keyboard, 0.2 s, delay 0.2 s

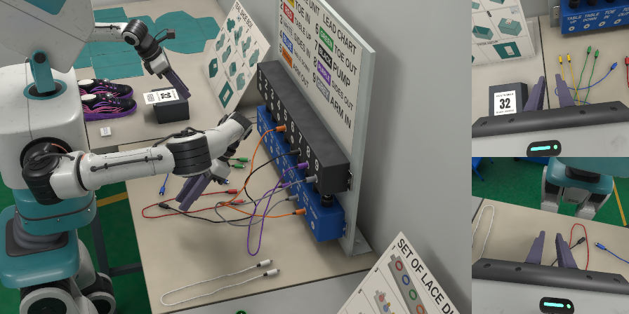R -163 1095 1316, -58 79 -20, -32 0 95, 26. L -182 1021 1773, 50 86 12, 26 -2 -97, 26. Base. Camera 2047, -1 58 81, 100 2 0

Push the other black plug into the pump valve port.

R> a13 f8 w29 e18 j1 L> a1 w1
